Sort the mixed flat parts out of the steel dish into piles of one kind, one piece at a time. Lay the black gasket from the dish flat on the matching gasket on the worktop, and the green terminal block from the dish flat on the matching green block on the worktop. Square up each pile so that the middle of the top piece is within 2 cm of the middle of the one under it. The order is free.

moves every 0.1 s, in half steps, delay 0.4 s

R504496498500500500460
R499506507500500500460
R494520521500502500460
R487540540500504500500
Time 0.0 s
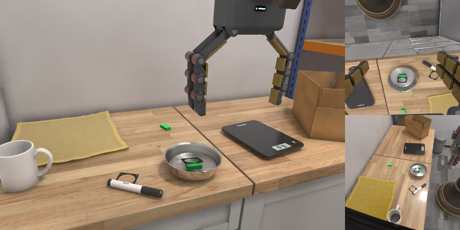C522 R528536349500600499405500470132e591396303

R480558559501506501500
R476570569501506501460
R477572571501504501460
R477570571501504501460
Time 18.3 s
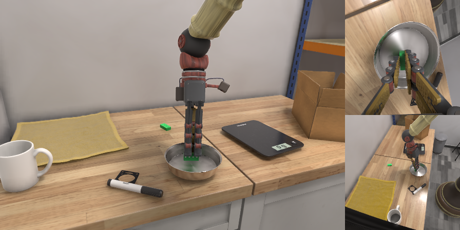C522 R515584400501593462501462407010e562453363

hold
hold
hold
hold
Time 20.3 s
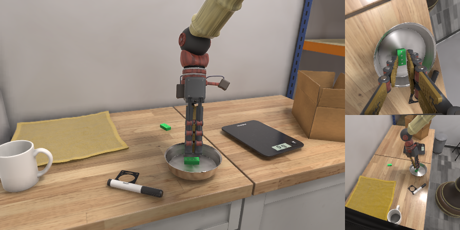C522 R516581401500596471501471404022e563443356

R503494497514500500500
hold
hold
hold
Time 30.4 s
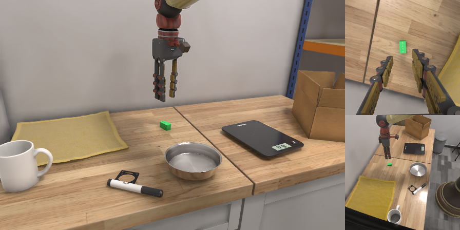C522 R496563458497600504426501433040e557469371

done
